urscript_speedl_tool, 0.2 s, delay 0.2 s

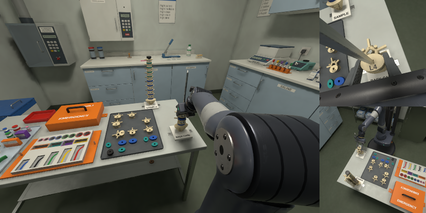R 128 395 557, -14 78 61, 98 1 21, 47. Base. Head -12 32. Camera 540, 0 53 85, 100 0 0

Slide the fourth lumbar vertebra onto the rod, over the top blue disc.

speedl(in_tool([-0.001, 0.000, 0.003, 0.00, 0.00, 0.00]), a=5)
rq_move(112)
set_base([0.000, 0.000, 0.00])
set_head([0.00, 0.00])
